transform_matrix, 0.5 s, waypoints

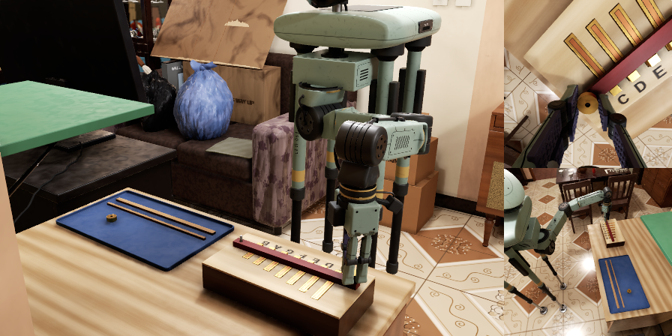R 741 352 100, 0 -1 -100, -67 -74 0, 25. Base. Camera 1513 685 612, -76 -55 -35, -59 81 0
matrix: 0.740 -0.673 0.003 0.741 -0.673 -0.740 -0.006 0.352 0.006 0.002 -1.000 0.100; gripper: 0.025
base: 0.000 0.000 0.000

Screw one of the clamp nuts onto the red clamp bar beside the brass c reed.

matrix: -0.222 -0.975 0.002 0.741 -0.975 0.222 0.004 0.353 -0.004 -0.001 -1.000 0.100; gripper: 0.000
base: 0.000 0.000 0.001
